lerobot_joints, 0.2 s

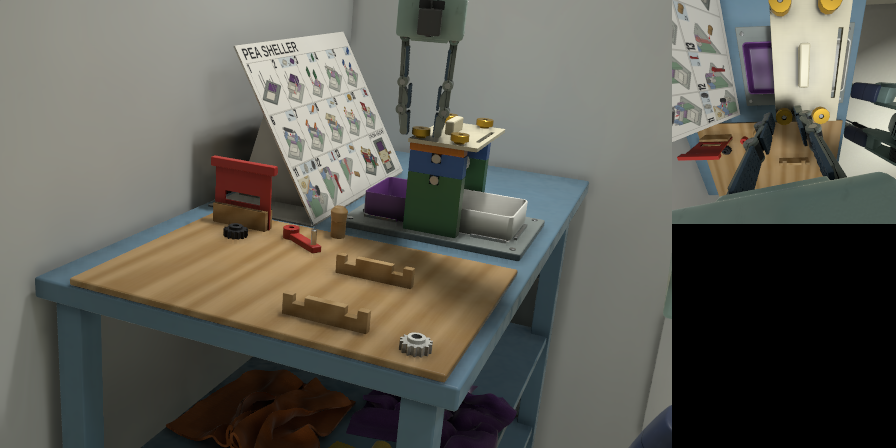R joints 3 22 -22 103 9 56 48, 471 -170 1041, 1 -1 -100, -97 -23 0, 36. Torso joints 390. Base. Camera 116 995 1262, 36 -88 -31, -91 -40 6
{"j1.pos": 2.6, "j2.pos": 22.4, "j3.pos": -22.4, "j4.pos": 103.0, "j5.pos": 9.4, "j6.pos": 55.9, "j7.pos": 48.2, "grip.pos": 26, "t1.pos": 390.3, "forward.pos": 0.0, "left.pos": 0.0, "turn_left.pos": 0.0}

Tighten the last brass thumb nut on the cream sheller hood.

{"j1.pos": 7.0, "j2.pos": 21.9, "j3.pos": -16.8, "j4.pos": 102.9, "j5.pos": 6.7, "j6.pos": 55.9, "j7.pos": 22.9, "grip.pos": 26, "t1.pos": 390.3, "forward.pos": -0.1, "left.pos": -0.1, "turn_left.pos": 0.0}
